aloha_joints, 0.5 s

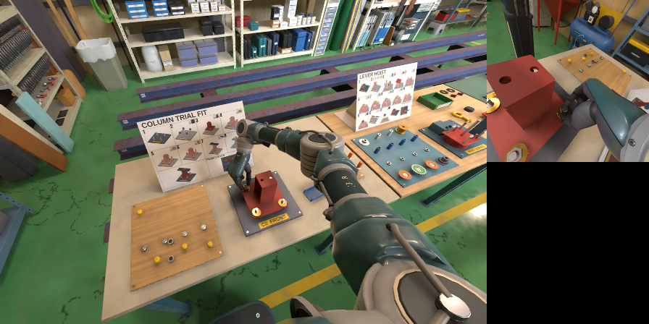R joints 69 28 -92 45 118 -94 -98, 517 -181 925, -31 -16 -94, -46 89 0, 6, tips 15 32 124, 16 62 125, 6 45 63, -10 43 56, -22 42 51. Torso joints 838. Base. Head -20 49. Camera 128 -31 1556, 61 -22 -76, -34 -94 0
[1.198, 0.493, -1.605, 0.793, 2.061, -1.635, -1.707, 0.06, 0.015, 0.032, 0.124, 0.016, 0.062, 0.125, 0.006, 0.045, 0.063, -0.010, 0.043, 0.056, -0.022, 0.042, 0.051, 0.838, 0.000, 0.000, 0.000, -0.349, 0.859]

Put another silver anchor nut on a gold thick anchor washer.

[1.197, 0.495, -1.605, 0.796, 2.061, -1.632, -1.708, 0.16, 0.015, 0.025, 0.124, 0.016, 0.069, 0.125, 0.006, 0.045, 0.065, -0.010, 0.042, 0.057, -0.022, 0.041, 0.052, 0.838, 0.000, 0.000, 0.000, -0.349, 0.859]
